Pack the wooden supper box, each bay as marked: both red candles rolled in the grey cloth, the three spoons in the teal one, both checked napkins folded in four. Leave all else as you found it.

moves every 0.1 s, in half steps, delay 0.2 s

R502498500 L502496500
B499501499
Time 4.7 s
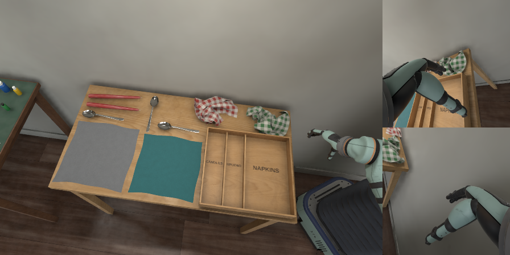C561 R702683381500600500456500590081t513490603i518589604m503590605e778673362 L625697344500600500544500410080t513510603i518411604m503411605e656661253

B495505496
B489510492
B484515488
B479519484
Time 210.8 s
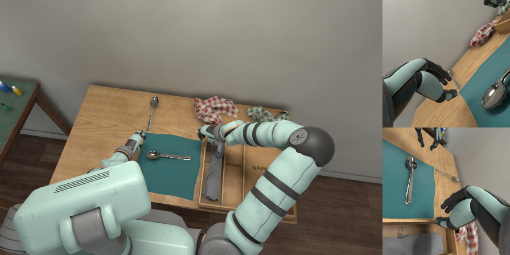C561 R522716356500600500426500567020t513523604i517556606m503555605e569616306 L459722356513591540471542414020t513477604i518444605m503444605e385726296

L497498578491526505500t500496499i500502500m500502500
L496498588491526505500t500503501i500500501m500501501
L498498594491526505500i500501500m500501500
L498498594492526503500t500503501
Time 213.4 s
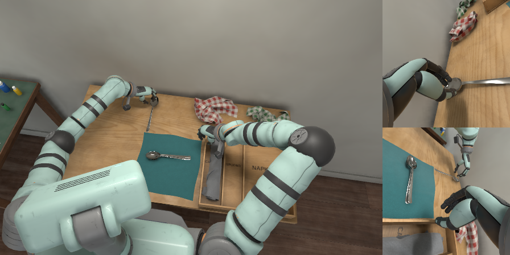C561 R522716357500600500426500567020t513523604i517556606m503555605e569616306 L461732412512599506413514452016t513475604i518446605m503446605e396692338

L500506498
L500514498
L502520500
L502524500
L500520500
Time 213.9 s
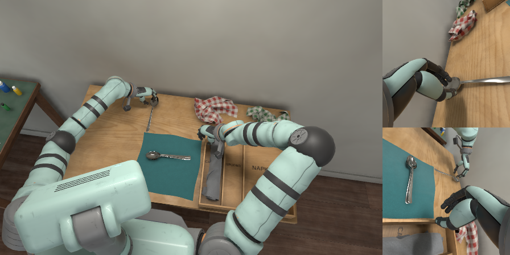C561 R522716357500600500426500567020t513523604i517556606m503555605e569616306 L461735412512599506413514452016t513475604i518446605m503446605e397693337

L500514498
L500506498
hold
Lm500499501
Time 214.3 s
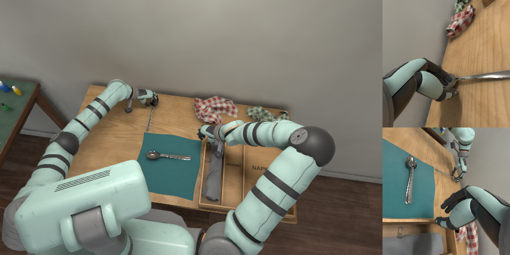C561 R522716357500600500426500567020t513523604i517556606m503555605e569616306 L462739412512599506413514452016t513475604i518446605m503446605e399694337

hold
Lt500497500i500502500m500502500
Lt500495500i500504500m500504500
Li500504500m500505500
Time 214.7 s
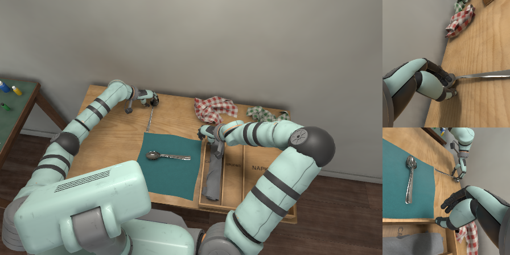C561 R522716356500600500426500567020t513523604i517556606m503555605e569616306 L462739412512599506413514452016t513475605i518446605m503447605e399694337

Lt500495500i500505500
Lt500495500i500506500m500499500
Lt499500500i500506500m500499500
Li500508499
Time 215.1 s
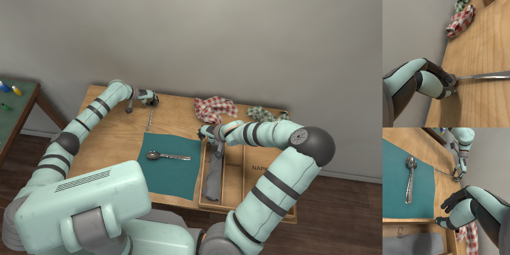C561 R522717357500600500426500567020t513523604i517556606m503555605e569616306 L462739413513599506413514452009t513471605i518448606m503450605e399694337

Lt500499499i500509499
L498502498500500502500t501491497i500507497m500502499
Lt501485495i499510495m500504498
Lt502481493i499512494m500505498
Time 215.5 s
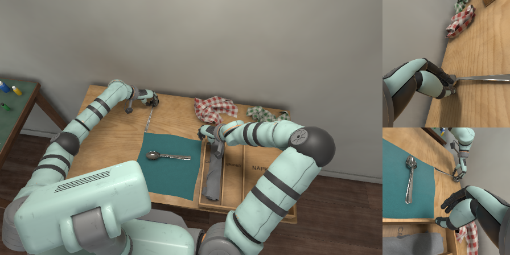C561 R522716356500600500426500567020t513523604i517556606m503555605e569616306 L462739413513599507413514452007t513471605i518453607m504449605e399694337

Lt502483494i499510496
Li499509496
hold
hold
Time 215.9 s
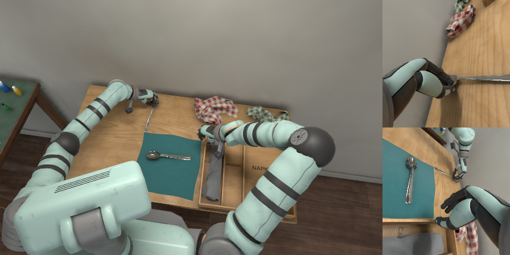C561 R522716356500600500426500567020t513523604i517556606m503555605e569616306 L462739412512599507413514452003t512468604i518455605m503450605e399694337

hold
L496500498
L496496498
L496490498
L498486498
L498484498
